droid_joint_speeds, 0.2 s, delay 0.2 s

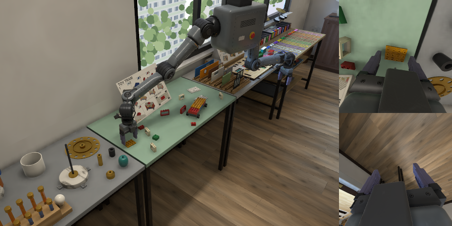R joints -2 -3 96 98 31 -96 -22, -56 -603 47, 0 0 -100, -97 26 0, 94. L joints 7 44 101 32 45 -69 49, -7 815 36, 0 0 -100, -17 99 0, 78. Torso joints 533. Base. Camera -1223 1370 1080, 69 -48 -54, -57 -82 0

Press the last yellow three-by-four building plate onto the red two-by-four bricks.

[0.00, 0.00, 0.00, 0.00, 0.00, 0.00, 0.00, 0.00, -0.02, 0.02, 0.02, -0.08, -0.07, 0.04, 0.07, 0.30, 0.000, 0.000, 0.000, 0.00]
